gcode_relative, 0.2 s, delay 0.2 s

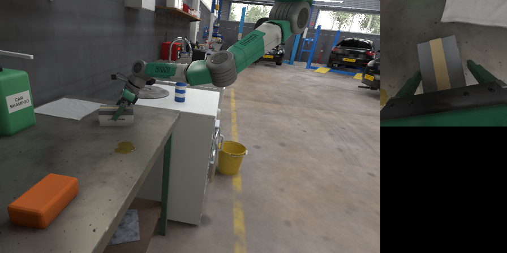R 662 140 926, 48 21 -85, 39 -92 0, 110. Base. Camera 216 1062 1298, 11 -92 -38, -98 -16 9

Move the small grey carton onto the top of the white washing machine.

G91 G1 X0.4 Y0.3 Z-0.7 A0.0 B0.0 C0.0 S70.0
